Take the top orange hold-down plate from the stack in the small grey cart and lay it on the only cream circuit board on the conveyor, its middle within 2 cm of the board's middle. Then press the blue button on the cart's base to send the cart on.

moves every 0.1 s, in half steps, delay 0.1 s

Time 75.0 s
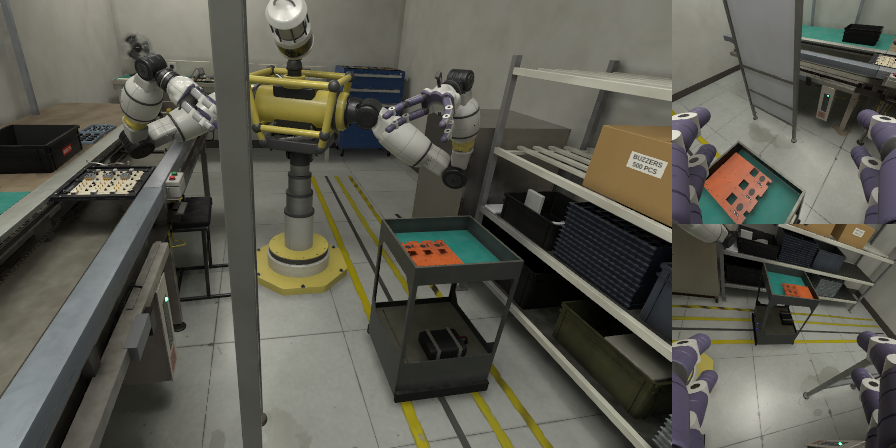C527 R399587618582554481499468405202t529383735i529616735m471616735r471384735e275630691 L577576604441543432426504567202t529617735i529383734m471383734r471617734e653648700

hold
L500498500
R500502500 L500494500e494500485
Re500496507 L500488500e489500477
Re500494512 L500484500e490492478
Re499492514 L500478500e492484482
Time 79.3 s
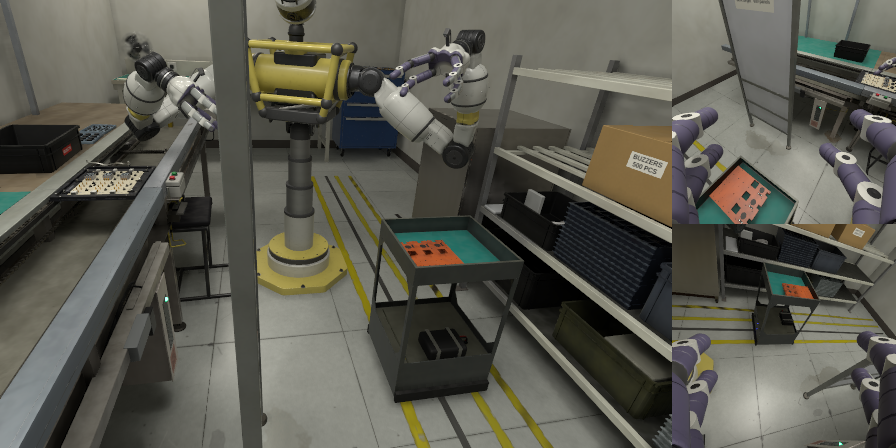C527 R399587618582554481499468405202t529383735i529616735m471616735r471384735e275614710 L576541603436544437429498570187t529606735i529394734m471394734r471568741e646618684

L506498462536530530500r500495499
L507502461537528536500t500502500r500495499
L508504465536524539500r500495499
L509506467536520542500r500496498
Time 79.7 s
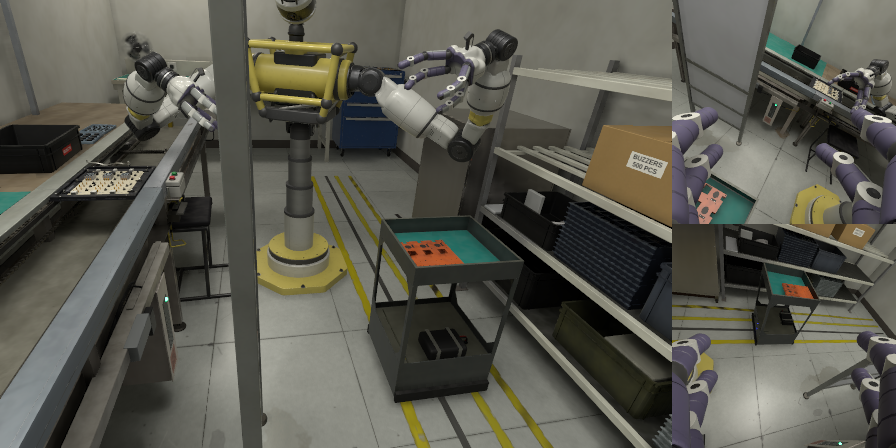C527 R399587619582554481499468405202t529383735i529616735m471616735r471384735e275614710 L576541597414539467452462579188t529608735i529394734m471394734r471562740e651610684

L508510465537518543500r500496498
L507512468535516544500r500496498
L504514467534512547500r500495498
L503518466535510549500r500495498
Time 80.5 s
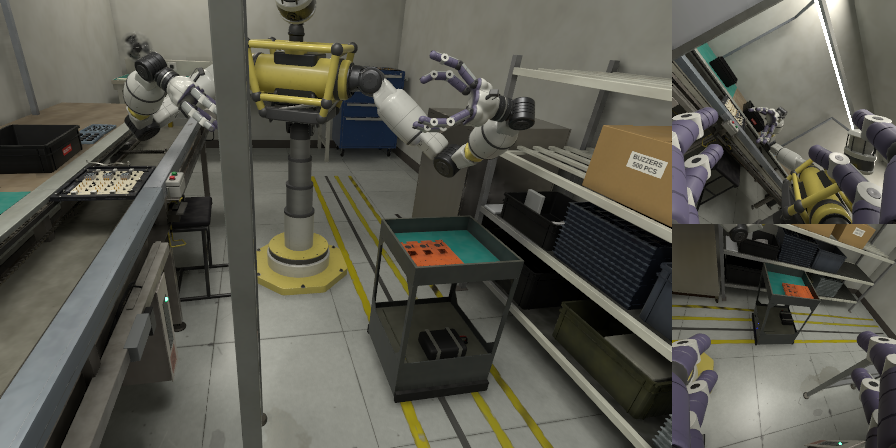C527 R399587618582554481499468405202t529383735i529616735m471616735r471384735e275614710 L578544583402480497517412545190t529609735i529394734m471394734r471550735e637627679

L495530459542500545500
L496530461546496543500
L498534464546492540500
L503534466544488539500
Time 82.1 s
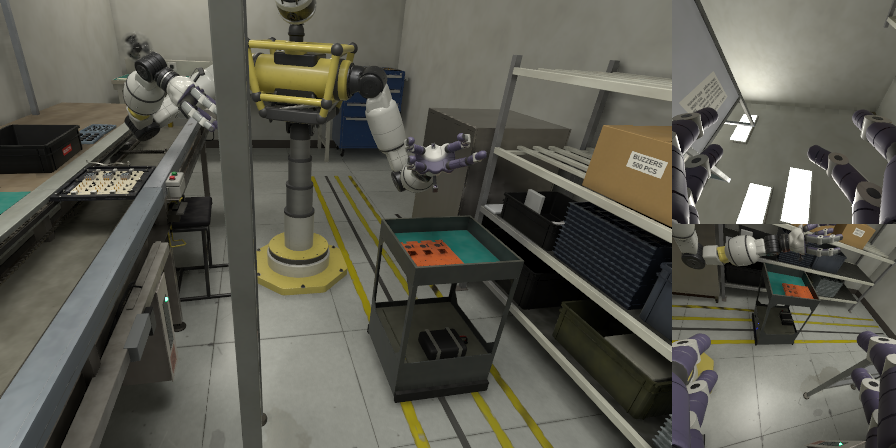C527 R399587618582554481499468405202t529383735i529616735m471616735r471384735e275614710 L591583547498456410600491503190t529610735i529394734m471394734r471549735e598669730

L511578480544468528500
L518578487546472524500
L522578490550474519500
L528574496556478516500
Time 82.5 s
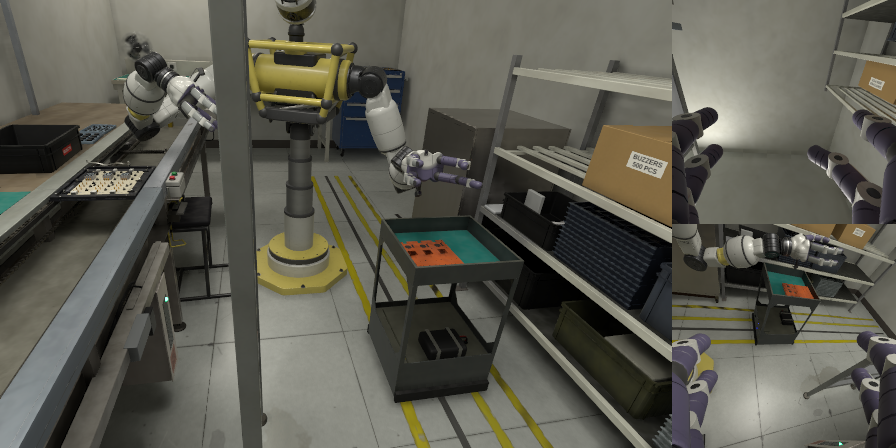C527 R399587618582554481499468405202t529383735i529616735m471616735r471384735e275614710 L596603543527489404596507526190t529610735i529394734m471394734r471549735e596670725

L531570501560484516500
L531564510564492514500
L527556514564498511500
L522548522564506511500e564440403
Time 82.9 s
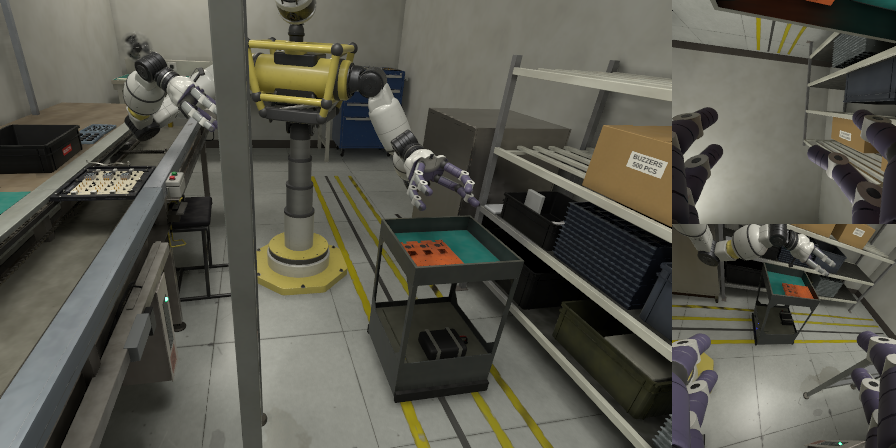C527 R399587618582554481499468405202t529383735i529616735m471616735r471384735e275614710 L602621544535532412592504538190t529610735i529394734m471394734r471549735e608663710

L518544527567510512500e558436404
L516540535565514513500e551434408
L516536539564516514500e542440413
L520544542564514518500e546434425
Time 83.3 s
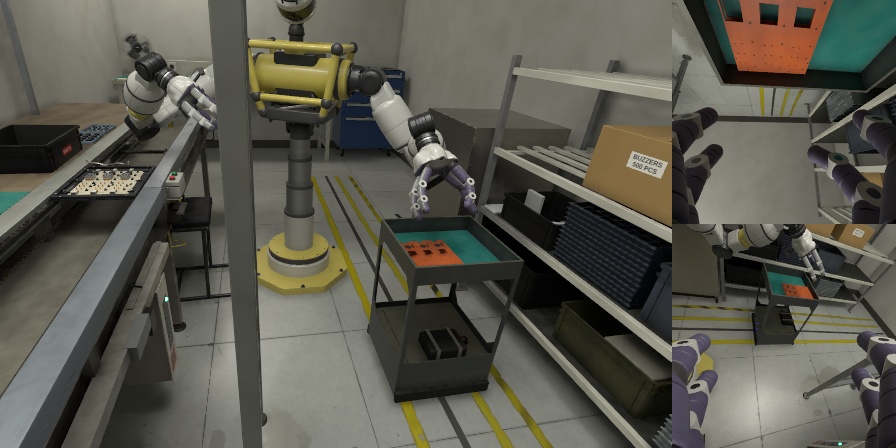C527 R399587618582554481499468405202t529383735i529616735m471616735r471384735e275614710 L605633552524570433595496530190t529610735i529394734m471394734r471549735e620651694

L523552540563510521500e572410444
L521568520549504518500e585400471
L519584496535502512500e579408489
L516582484523500508500e561426497
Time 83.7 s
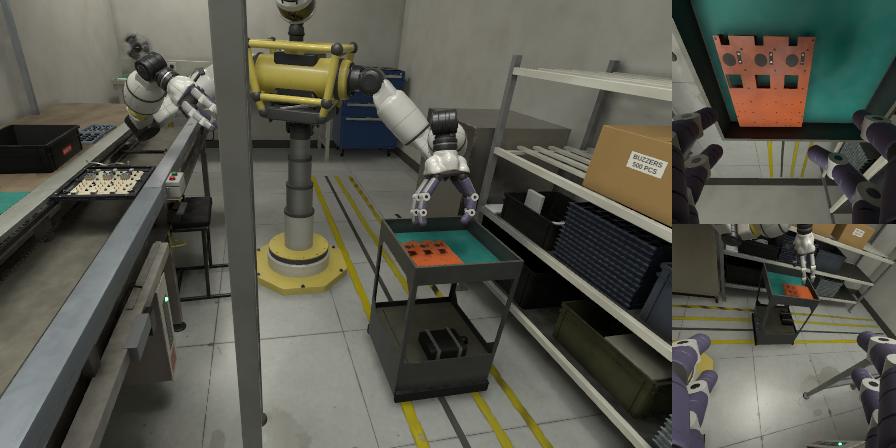C527 R399587619582554481499468405202t529383735i529616735m471616735r471384735e275614710 L608649560509593464597499522190t529610735i529394734m471394734r471549735e634635685

L511556482511500503500e541446499
L504524491e523470503
L501506495e511490507
hold
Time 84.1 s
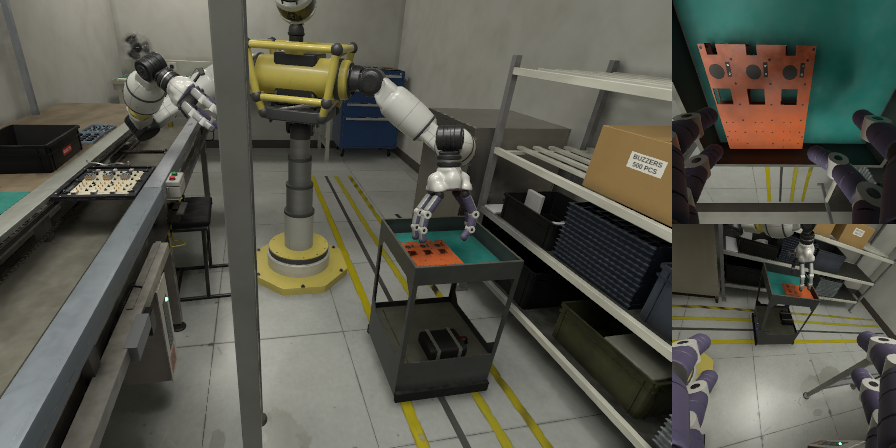C527 R399587618582554481499468405202t529383735i529616735m471616735r471384735e275614710 L609660558508596473597498522190t529610735i529394734m471394734r471549735e643622683

hold
L500500500499500503500
hold
L502510499500500500500
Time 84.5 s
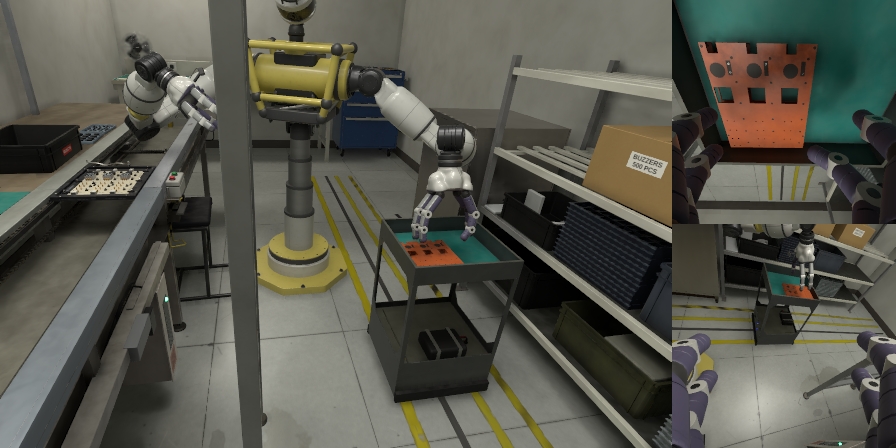C527 R399587618582554481499468405202t529383735i529616735m471616735r471384735e275614710 L609660558506596472598500522190t529610735i529394734m471394734r471549735e643622684

L499532498
L499552498
L499556498
L497546499
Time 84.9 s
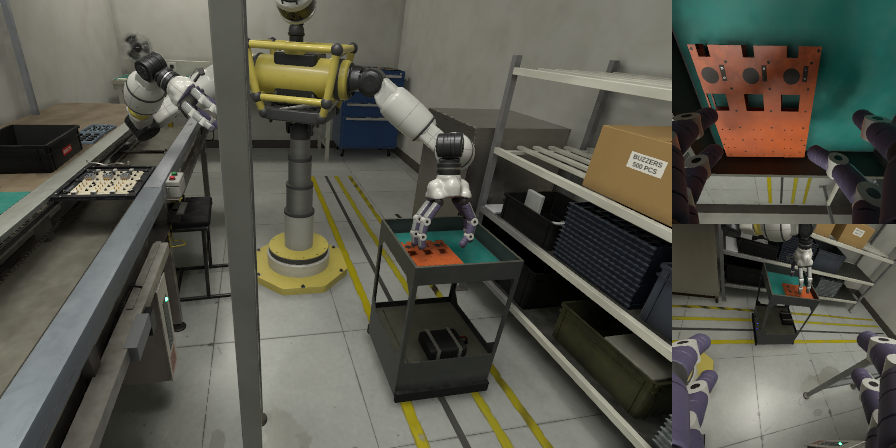C527 R399587618582554481499468405202t529383735i529616735m471616735r471384735e275614710 L609668558506596472598500522190t529610735i529394734m471394734r471549735e643624686

L497538499
L503528501
L508516502
L519504505
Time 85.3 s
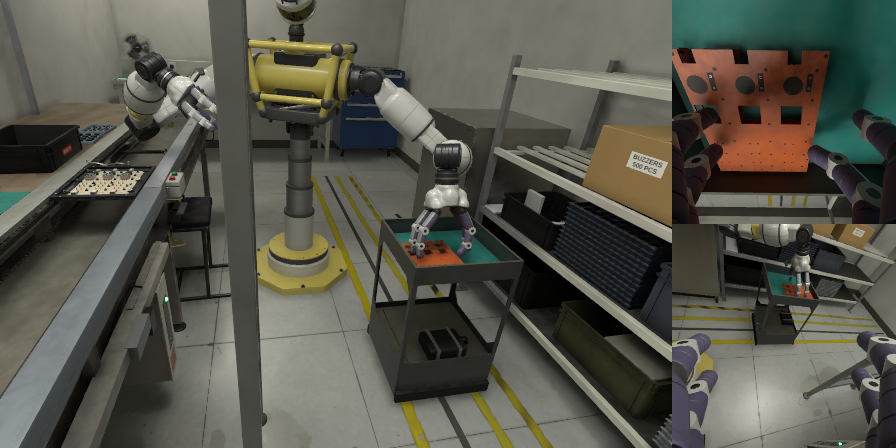C527 R399587618582554481499468405202t529383735i529616735m471616735r471384735e275614710 L610676557507596472598500522190t529610735i529394734m471394734r471549735e641627688

L538500510e510498524
L554500517i500501501
L559500521
L549492520i500502501
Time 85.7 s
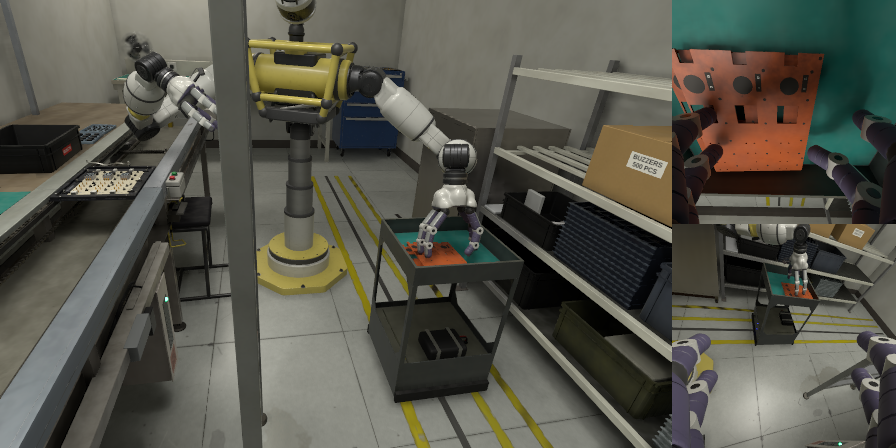C527 R399587618582554481499468405202t529383735i529616735m471616735r471384735e275614710 L618676560506596472598500522192t529610735i529392734m471394734r471549735e644626693

L525474511i500504501
L497458502
L476452498504500500500i500501500
L465462504511500503500i500499499
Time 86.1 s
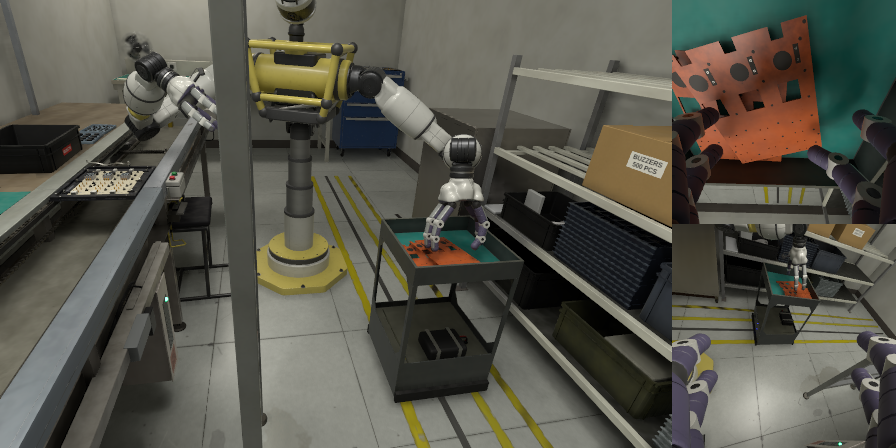C527 R399587618582554481499468405202t529383735i529616735m471616735r471384735e275614710 L622670563506596471598501522189t529610735i529395735m471394734r471549735e646624696

L462478515520500507500
L464492526527502510500e510462457
L471502530528502512500i500499500e521446465
L479508531525502511500t500501500e522446474
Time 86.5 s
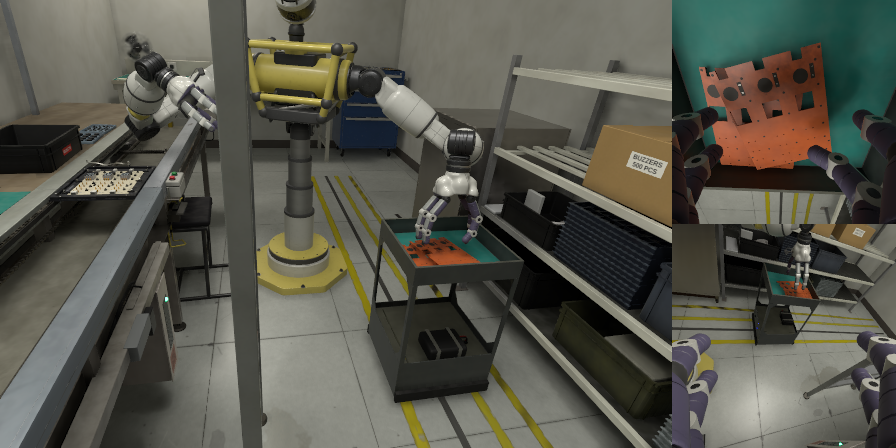C527 R399587618582554481499468405202t529383735i529616735m471616735r471384735e275614710 L614666567501599485598503521190t529610735i529394734m471394734r471549735e648618688

L485510525522500510500e516460479
L491504517516500507500e509472483
L496502509507500505500e504486491
hold
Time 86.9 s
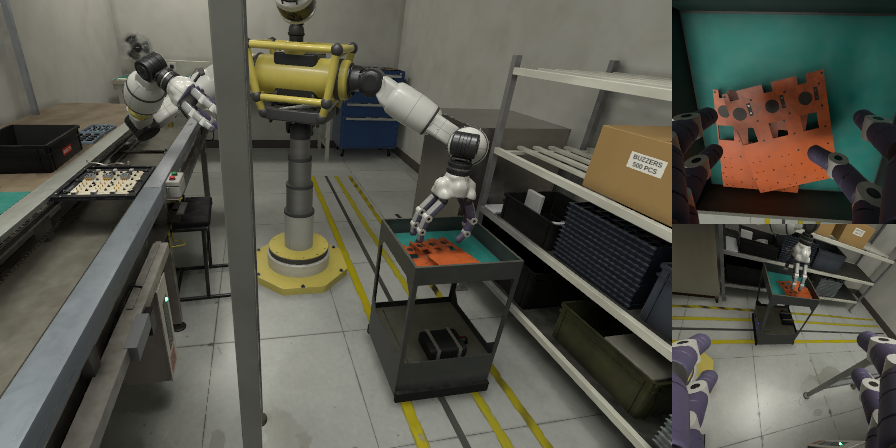C527 R399587618582554481499468405202t529383735i529616735m471616735r471384735e275614710 L611667572496600498597505522191t529611735i529393734m471394734r471549735e651609683

hold
Lt500499500
L497504502502496499500
L492512507503486498500e509482499
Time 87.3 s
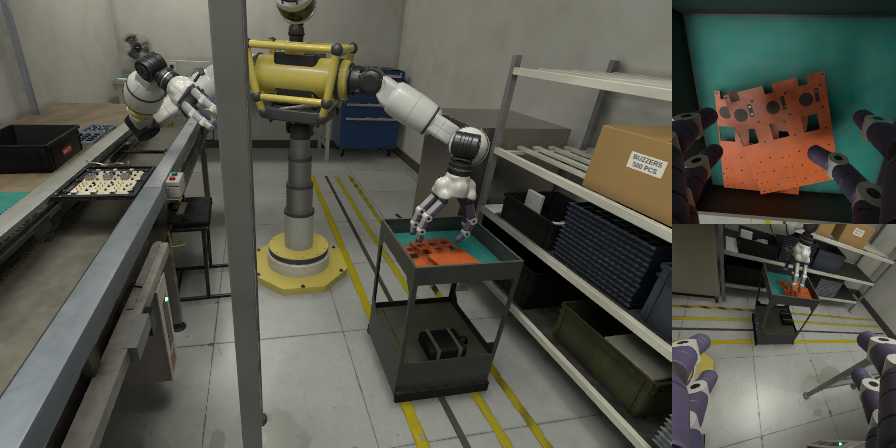C527 R399587618582554481499468405202t529383735i529616735m471616735r471384735e275614710 L610667573495600499597506522191t529610735i529393734m471394734r471549735e651608683

L487522510502478496500e516466500
L486522512503476494500e516466500
L486522512502478496500e511474498
L489516509502482499500e504490500
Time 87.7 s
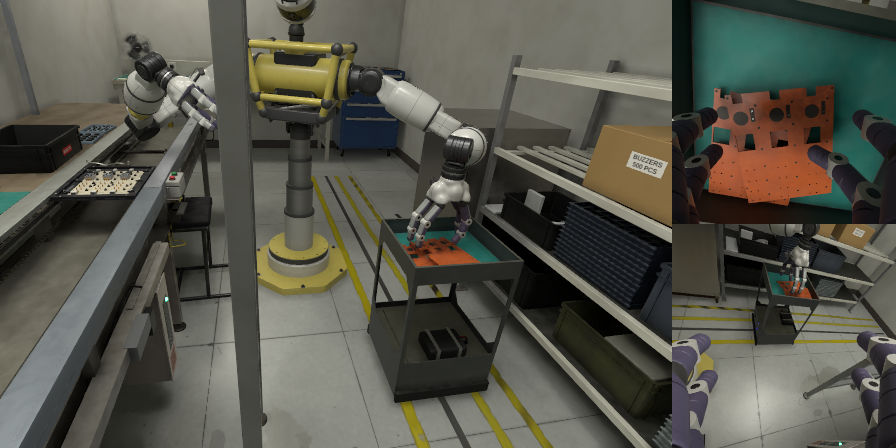C527 R399587618582554481499468405202t529383735i529616735m471616735r471384735e275614710 L608672575499600501592501538190t529610735i529393734m471394734r471549735e653603682

L492516507502488499500e498506501
L497524502e497512502
L500528500501500502500
L504522502
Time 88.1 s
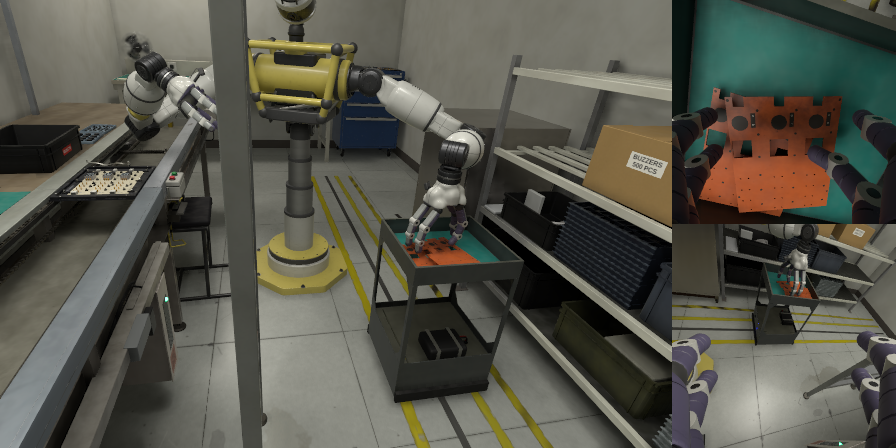C527 R399587618582554481499468405202t529383735i529616735m471616735r471384735e275614710 L607677576500600502589499545190t529610735i529393734m471394734r471549735e653603682

L510510501
L522502501
L531500501
L529500502
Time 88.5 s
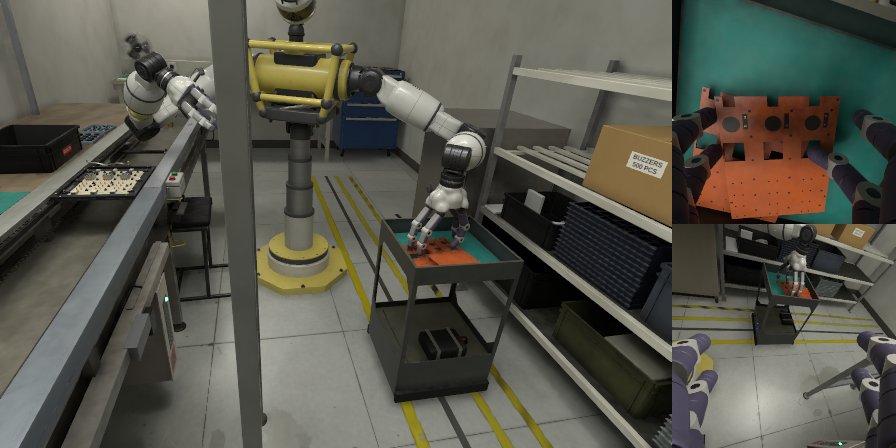C527 R399587618582554481499468405202t529383735i529616735m471616735r471384735e275614710 L610679576499600502589500545190t529610735i529393734m471394734r471549735e654603684

L523500503
L512498500
L504498500
hold
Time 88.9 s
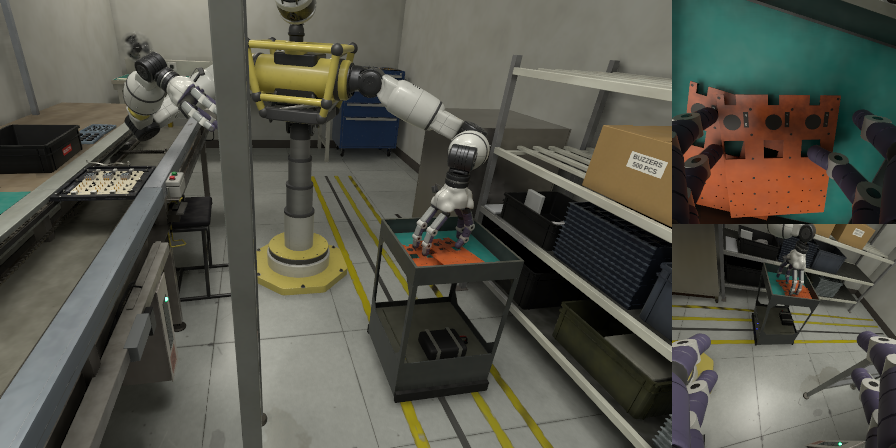C527 R399587618582554481499468405202t529383735i529616735m471616735r471384735e275614710 L614679577499600502589500545190t529610735i529393734m471394734r471549735e656601686

hold
L494504501498500501500
L490506503498500504500
L492508502496500505500
L497510502496502505500
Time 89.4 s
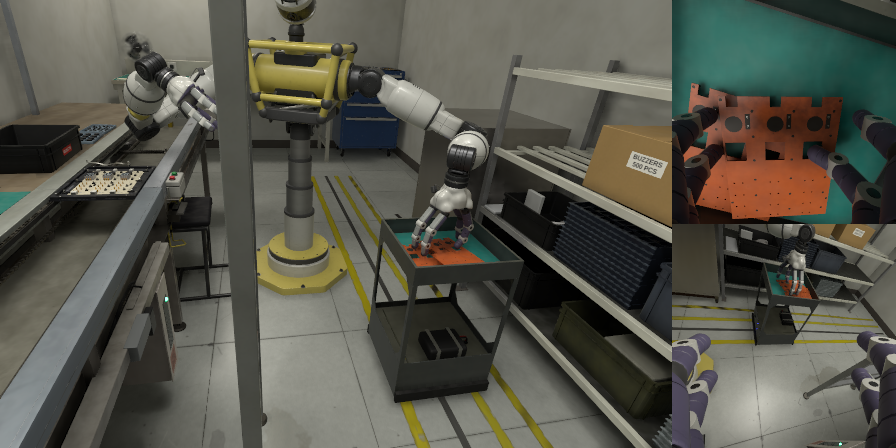C527 R399587618582554481499468405202t529383735i529616735m471616735r471384735e275614710 L613679577498600501589501545190t529610735i529393734m471394734r471549735e656602687

L499510503496502505500
L500506500
L500502500499500503500
L500502500
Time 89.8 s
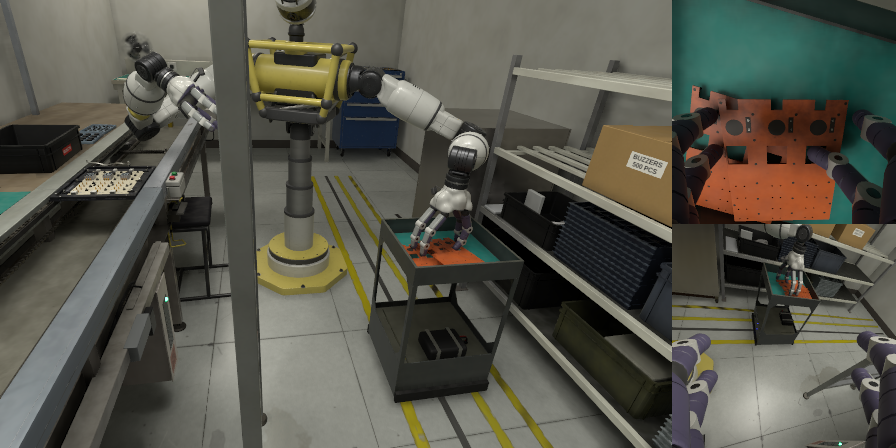C527 R399587618582554481499468405202t529383735i529616735m471616735r471384735e275614710 L612681577495600498590505544190t529610735i529393734m471394734r471549735e656603690

hold
hold
hold
Lt500491501i500508501m500509501r500493501
Lt500489502i500514503m500514503r500494502
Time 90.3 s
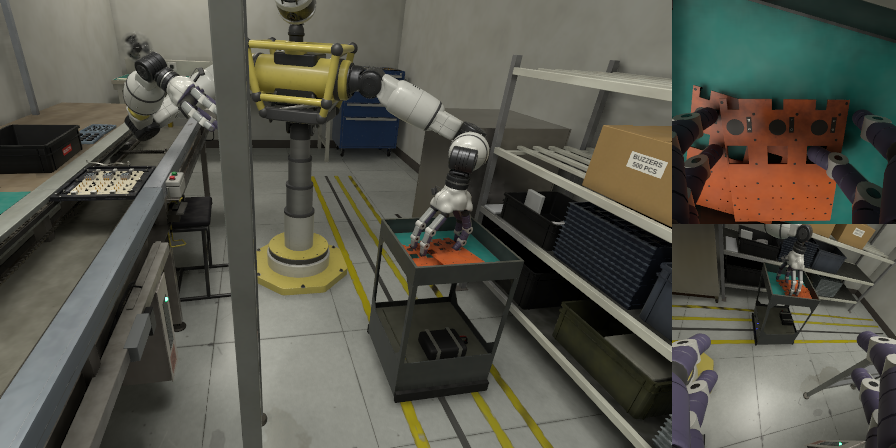C527 R399587618582554481499468405202t529383735i529616735m471616735r471384735e275614710 L612681577494600498590506544190t529610735i529393734m471394734r471549735e656603690

Lt500489502i500513503m500515503r500494502
Lt500490501i500515503m500515503r500494502
Lt500489501i500515502m500515502
Lt500486502r500492501
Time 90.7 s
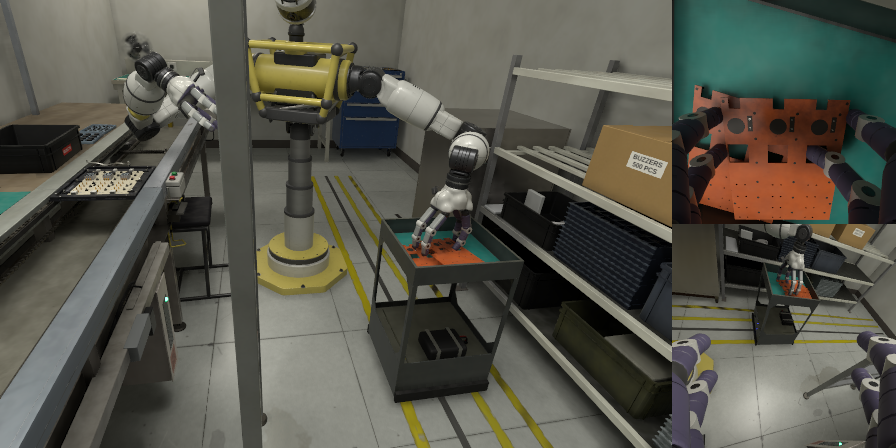C527 R399587618582554481499468405202t529383735i529616735m471616735r471384735e275614710 L612681577494600498590507544172t529600736i529403736m471402736r471546738e656603690

Lt500480503i500514502m500514502r500492500
L501504502500500500500t500476503
Lt500476503r500492499
hold
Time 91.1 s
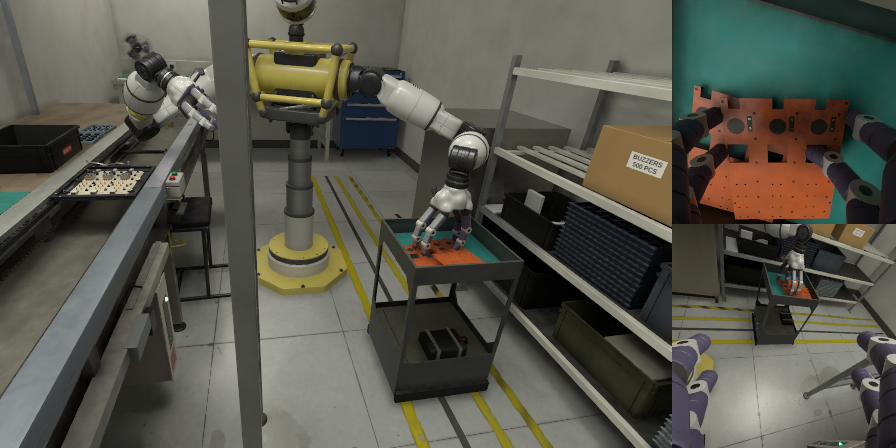C527 R399587618582554481499468405202t529383735i529616735m471616735r471384735e275614710 L612681577495600498590506544170t530598736i529402736m471402736r471545739e656603690

hold
L497510499
L497514499
L498516501
L498518501
Lt500489500
Lt499488501
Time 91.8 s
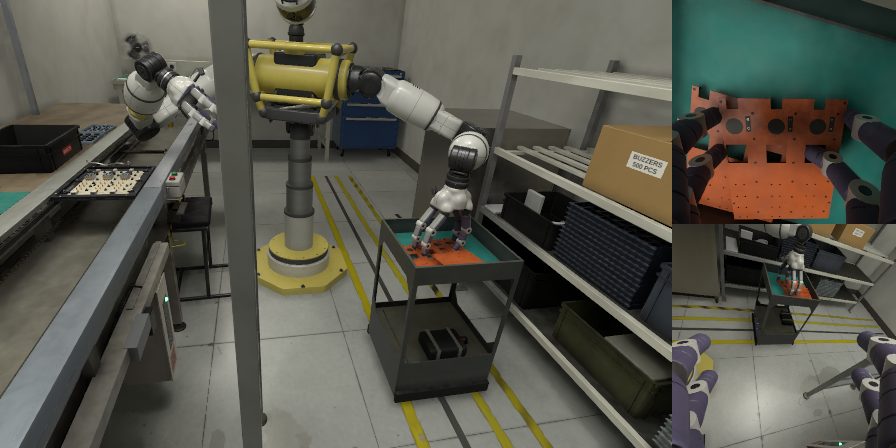C527 R399587619582554481499468405202t529383735i529616735m471616735r471384735e275614710 L612681577495600497590506544170t530597736i529401736m471401735r471544738e656603690

Lt499485501
Lt499479503
L498514501t499476503
L497500502t499476503
L497484502
L497462502t501487501
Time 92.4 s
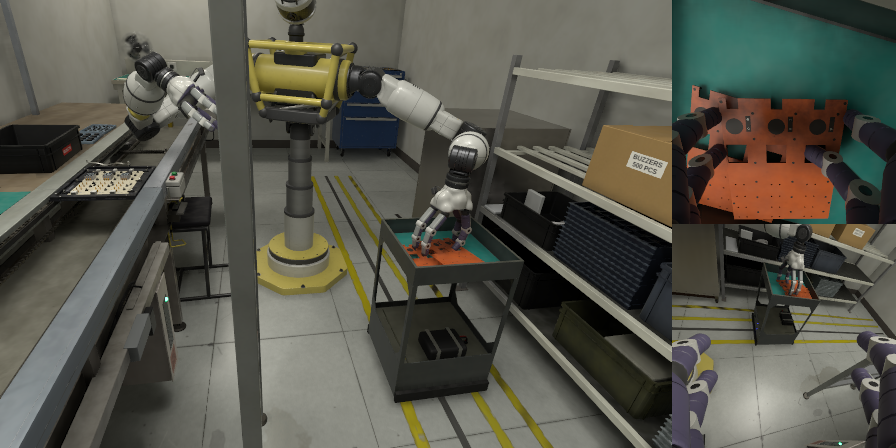C527 R399587618582554481499468405202t529383735i529616735m471616735r471384735e275614710 L612681577495600498590506544170t529596736i529401736m471400735r471544738e656603690

L498450504t502486501
L500454504t502495498i500508501m500509501r500490499
L499462503t500496498i500506501m500507501r500492499
L498472501t499495498i500506501m500509501
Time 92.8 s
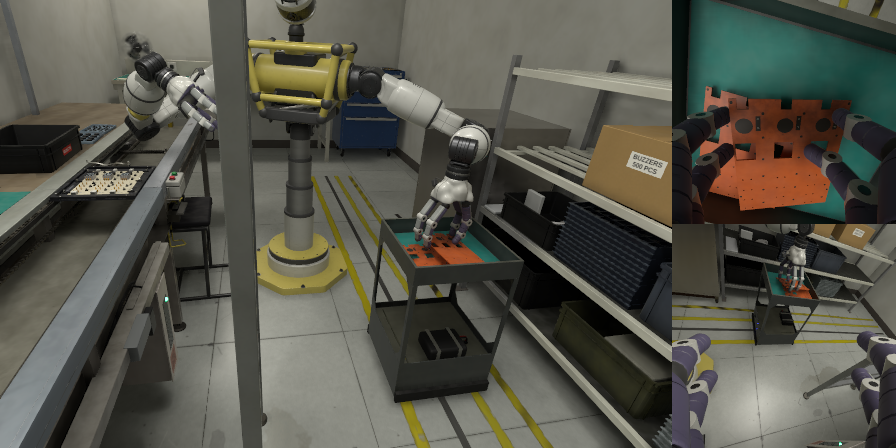C527 R399587618582554481499468405202t529383735i529616735m471616735r471384735e275614710 L612672578495600497590506544140t530580737i529414738m471411737r471544739e658599690

Lt499494497i500509501m500511501r500493499
Lt499497498
Lt500501500
Lt500502501i500502500m500502500
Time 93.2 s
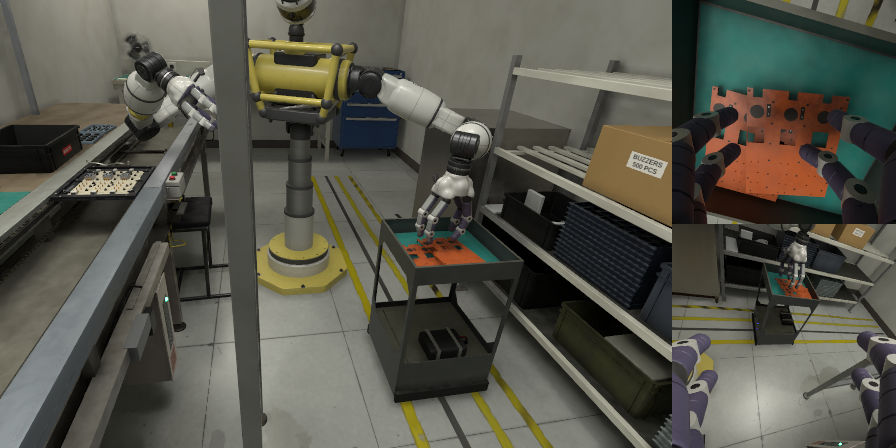C527 R399587618582554481499468405202t529383735i529616735m471616735r471384735e275614710 L611669578494600498590506544125t529573733i529422739m471421738r471537738e658597690

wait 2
Lt500513499i500485498m500485498r500506498
Lt500511500m500485498
L500500500t500509501i500485498m500485498r500506498
Lt500505501i500485497m500488498r500506498
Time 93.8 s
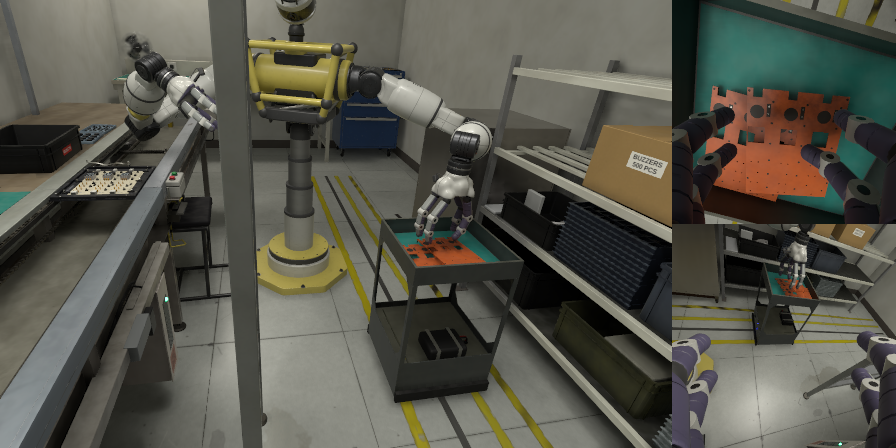C527 R399587618582554481499468405202t529383735i529616735m471616735r471384735e275614710 L611668578494600498590506544146t529585734i529413738m471411737r471540737e658597689

Lt500506501i500487498m500490499r500506499
Lt500507500i500490498m500492499r500506499
Lt500507500i500494499m500493499
Lt500506500
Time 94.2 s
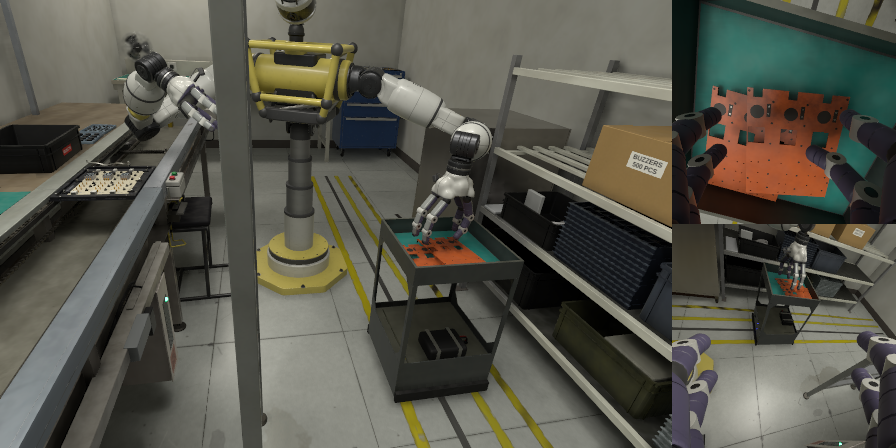C527 R399587618582554481499468405202t529383735i529616735m471616735r471384735e275614710 L611668578494600498590506544170t529593735i529397735m471398735r471547735e658597690

Lt500506501i500498500
Lt500506500
Lt500506500
Lt500507499
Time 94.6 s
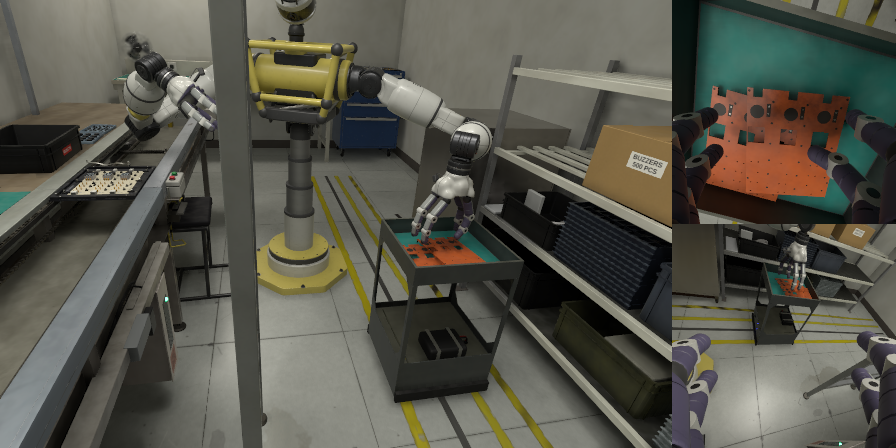C527 R399587618582554481499468405202t529383735i529616735m471616735r471384735e275614710 L611668578494600498590506544182t529601736i529394735m471394735r471549735e658597690

L501502502t500507499
L507514505500504500500t500506499
L514528508500510500500
L515532510500510500500t500501500
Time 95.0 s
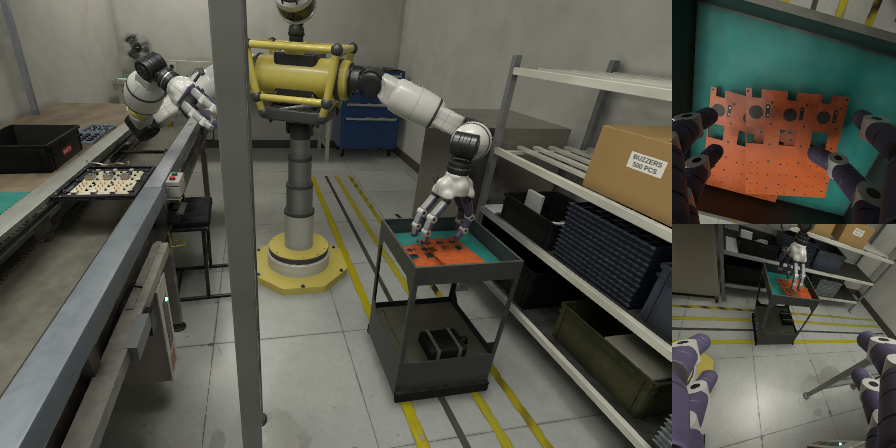C527 R399587618582554481499468405202t529383735i529616735m471616735r471384735e275614710 L612670579494600498590506543190t529610735i529394735m471394735r471549735e659598690

L512526509500508500500
L508518507499506498500t500499500
L504510502
L503504501500500500500
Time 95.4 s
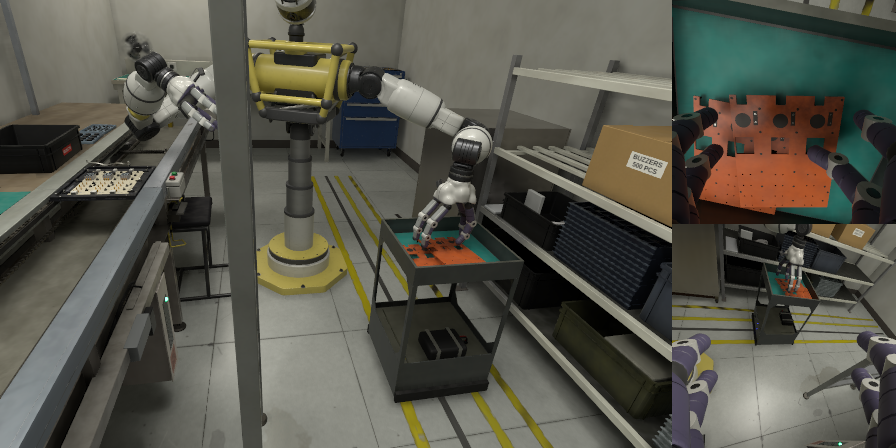C527 R399587618582554481499468405202t529383735i529616735m471616735r471384735e275614710 L615675580494600498593506536191t529611735i529394735m471394735r471549735e659599693

hold
L500500500500500500500
hold
L500500500
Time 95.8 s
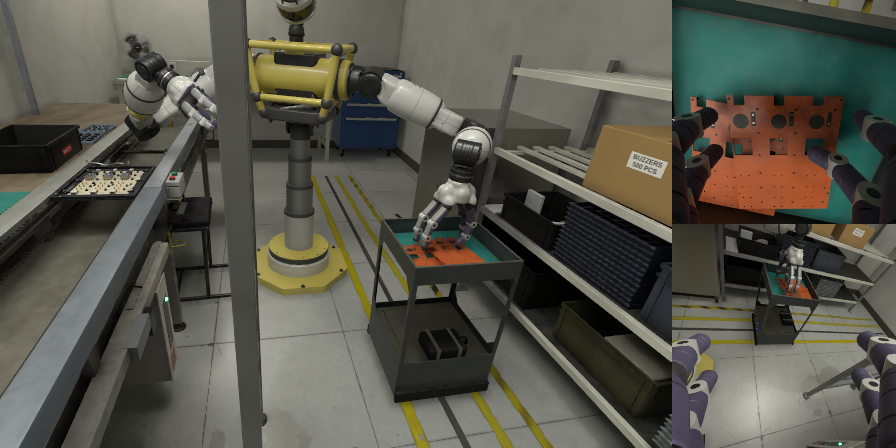C527 R399587618582554481499468405202t529383735i529616735m471616735r471384735e275614710 L615676580494600498593506536191t529610735i529394735m471394735r471549735e659599693

L501506502
L501512502
L500518500
L500520500
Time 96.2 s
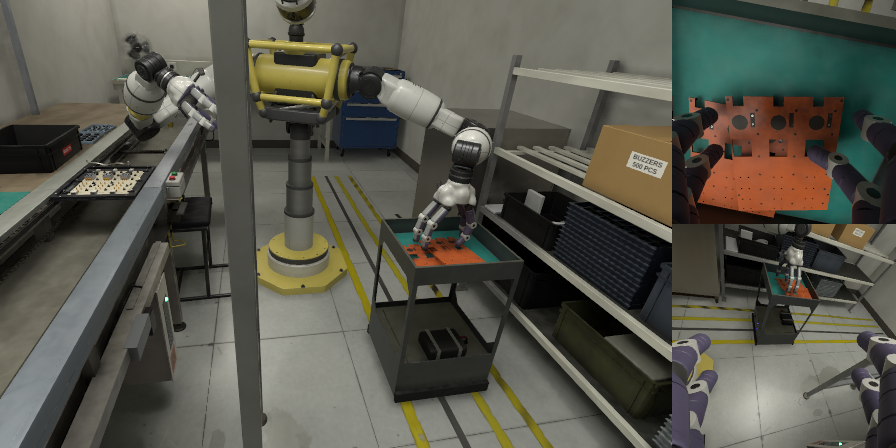C527 R399587618582554481499468405202t529383735i529616735m471616735r471384735e275614710 L615677581494600498593506536191t529610735i529394735m471394735r471549735e659599694

L500520500
L500516500
hold
hold
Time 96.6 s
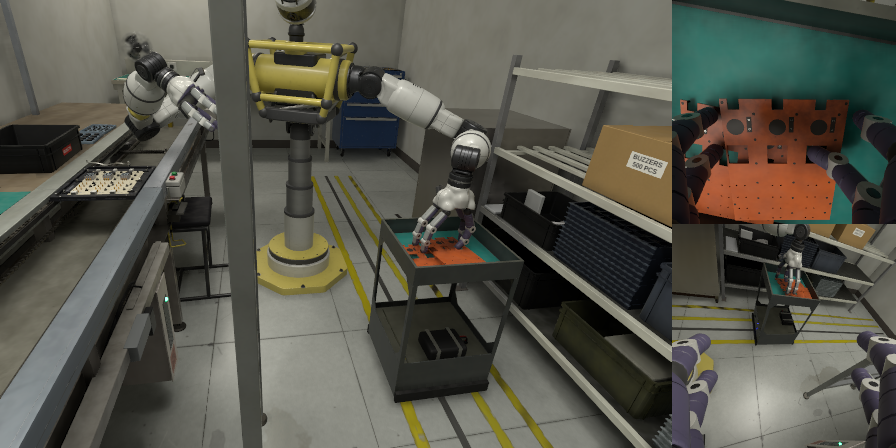C527 R399587618582554481499468405202t529383735i529616735m471616735r471384735e275614710 L615681581494600498593506536191t529610735i529394735m471394735r471549735e658601694

Lt500501500
hold
Lt501500500m500506501r500491501
Lt500499500m500508501r500492501
Lm500508501r500491500
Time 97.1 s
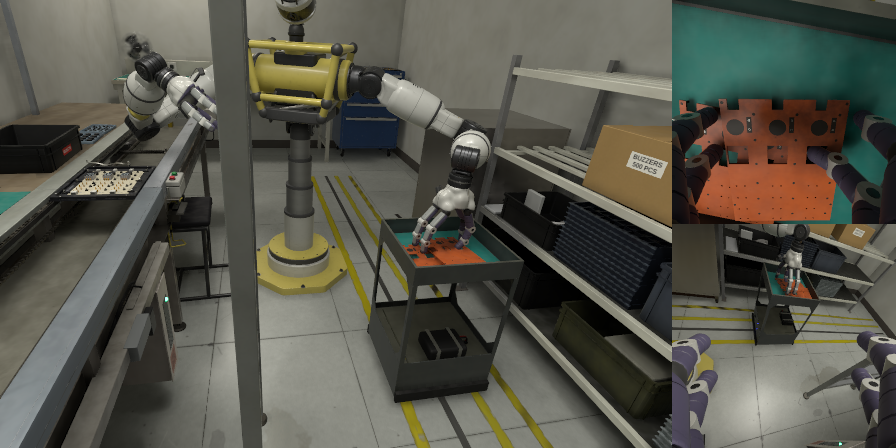C527 R399587618582554481499468405202t529383735i529616735m471616735r471384735e275614710 L615681581494600498593506536192t529611734i529394735m471395735r471547735e658601694

Lm500510502r500490500
Lm500512502r500490499
hold
Lt500501500m500512502
hold
L500502500
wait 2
Lt500490500i500504500m500513502r500490499
Lm500514502
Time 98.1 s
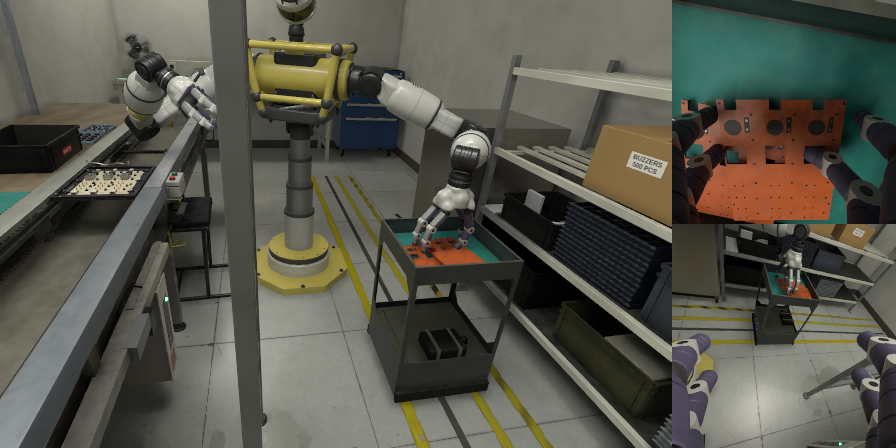C527 R399587618582554481499468405202t529383735i529616735m471616735r471384735e275614710 L615681581494600498593506536192t529611734i529394735m471399735r471542736e658601694

Lt500490500i500504500
Lt500489500i500504500
Lt500491500i500504500
Lt500491500i500504500m500512503
